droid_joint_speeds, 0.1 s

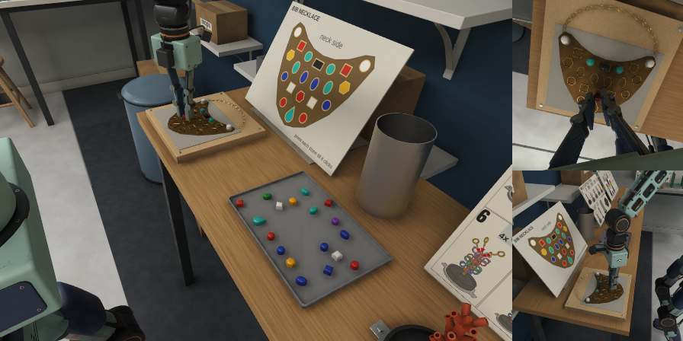R joints -45 46 -7 92 8 42 8, 446 348 65, 0 0 -100, 44 -90 0, 13. Torso joints 400. Base. Camera 163 -380 489, 44 64 -63, 83 -56 2

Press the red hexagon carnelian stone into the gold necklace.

[0.00, 0.00, 0.00, 0.00, 0.00, 0.00, 0.00, 1.00, 0.000, 0.000, 0.000, 0.00]
